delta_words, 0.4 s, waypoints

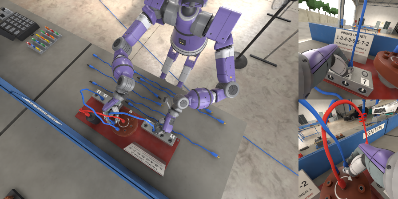R -207 724 176, 10 72 -69, -99 0 -14, 6, tips 19 33 124, 17 62 126, 6 45 62, -10 43 56. L 22 797 143, -68 72 -15, -5 15 99, 2, tips 19 -36 123, 16 -60 125, 7 -45 62, -10 -43 55. Base. Camera 871, -1 92 39, 100 1 0

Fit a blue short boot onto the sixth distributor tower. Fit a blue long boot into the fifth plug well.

R left 1 up 17 near 3 tipnear 1 open 4t500497499i500502500m500500500r500500500 L down 10 tipaway 1 tipright 1 close 2t497467483i508537480m500500500r500500500 B500500500
